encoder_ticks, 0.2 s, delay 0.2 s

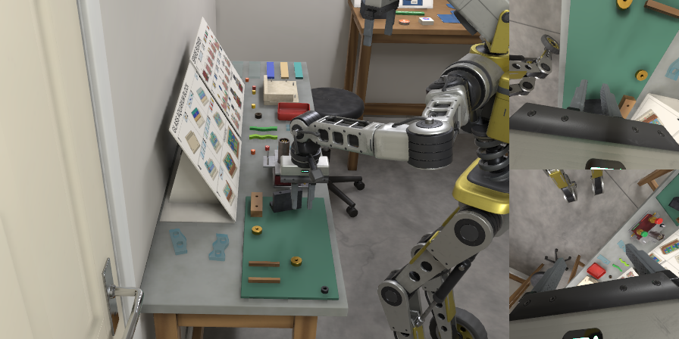R joints 132 7 -91 84 -49 98 -101, 339 36 363, 0 0 -100, 0 100 0, 110. L joints 70 110 -81 115 92 -78 -47, 258 500 83, 1 -1 -100, 79 61 0, 25. Torso joints 416. Camera -366 1484 889, 53 -67 -52, -78 -62 1
3552,2130,1008,3003,1495,3159,901,110,2847,3296,1122,3356,3096,1164,1518,25,416

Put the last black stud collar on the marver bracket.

3551,2131,1007,3007,1494,3157,902,110,2864,3426,1020,3283,3122,1231,1304,25,418
